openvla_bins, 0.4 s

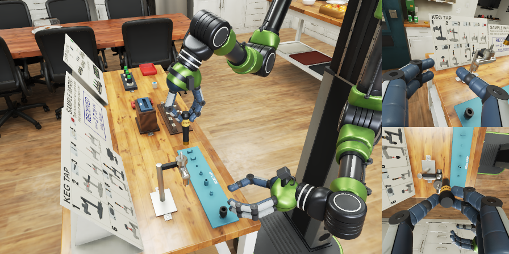R -16 -30 772, 1 81 58, 90 -26 35, 16, tips 0 -17 145, 12 17 146, -12 15 147. L 107 168 681, -98 11 17, 7 -58 81, 36, tips 0 27 145, 12 -26 147, -12 -26 146. Base. Camera 735, -1 -82 -57

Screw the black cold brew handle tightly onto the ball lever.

126 135 125 128 120 124 1 128 130 127 128 126 127 128 126 127 128 128 128 128 128 128 73 128 128 128 128 128 128 128 128 128 128 128 128
